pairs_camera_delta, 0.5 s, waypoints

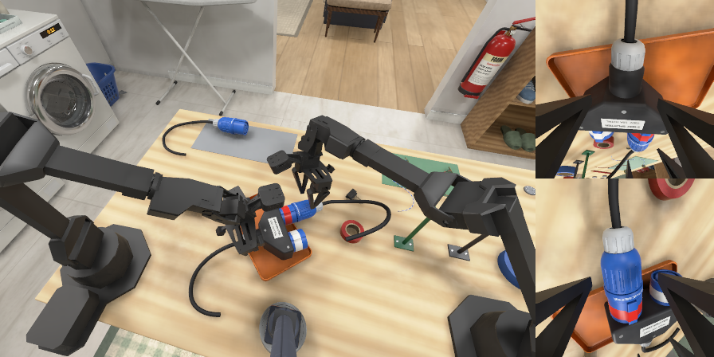R 104 52 687, -5 83 55, 28 54 -79, 66. L -29 128 630, 35 43 83, -30 -79 54, 66. Camera 1461, 0 -61 -79

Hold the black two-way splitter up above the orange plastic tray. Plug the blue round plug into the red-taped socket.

R: position x=-2 y=+6 z=+4 rotation rx=-0.5 ry=-0.8 rz=+0.2 | L: position x=+0 y=+6 z=+7 rotation rx=-0.1 ry=+0.3 rz=+0.1 grip=-1
